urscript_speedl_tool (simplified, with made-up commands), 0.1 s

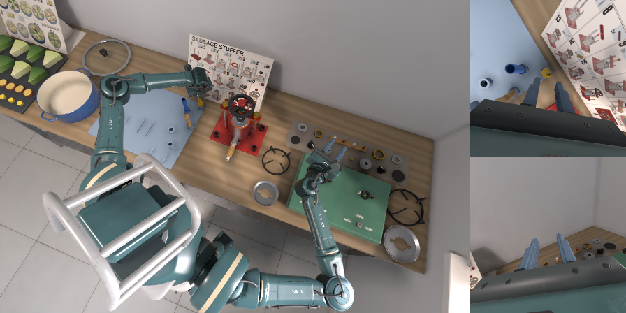R 381 749 329, 65 10 75, 76 0 -65, 35. L -154 924 673, -13 94 32, 92 -1 39, 30. Base. Camera 1081, 2 93 36, 100 -2 0

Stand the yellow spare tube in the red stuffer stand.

right: speedl(in_tool([0.000, 0.000, 0.000, 0.00, 0.00, 0.00]), a=5)
right: rq_move(173)
left: speedl(in_tool([0.012, -0.002, 0.109, 0.00, 0.00, 0.00]), a=5)
left: rq_move(186)
set_base([0.000, 0.000, 0.00])
